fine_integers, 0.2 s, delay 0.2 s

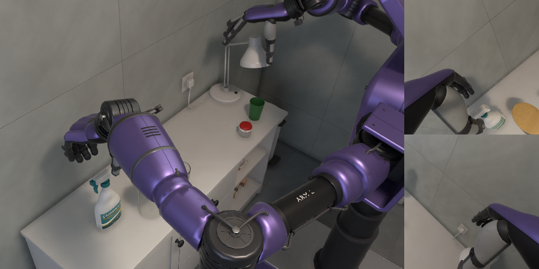R 701 -109 436, 15 8 -99, 97 20 16, 168, tips 26 -19 216, 37 182 218, 7 183 219, -22 184 213, -49 181 180. L 769 656 321, -1 -2 -100, -100 8 1, 93, tips 27 -22 217, 37 -142 219, 7 -142 219, -22 -143 213, -48 -146 191. Camera -4 1280 1330, 40 -63 -67, -80 -59 8
70107,-10852,43564,19342,23812,2386,16800,2625,-1856,21618,3683,18241,21829,698,18316,21927,-2189,18386,21279,-4910,18077,18001,76912,65552,32140,21172,-22927,29,9326,2661,-2226,21744,3696,-14174,21947,704,-14168,21943,-2214,-14267,21296,-4809,-14552,19127

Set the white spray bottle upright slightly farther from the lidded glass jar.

70103,-10878,43634,19345,23819,2370,16800,2613,-1849,21619,3689,18233,21832,691,18310,21930,-2195,18379,21282,-4913,18070,18005,77024,66074,32079,21439,-22936,-26,9354,2670,-2194,21747,3694,-14210,21948,719,-14202,21940,-2217,-14295,21291,-4814,-14554,19125
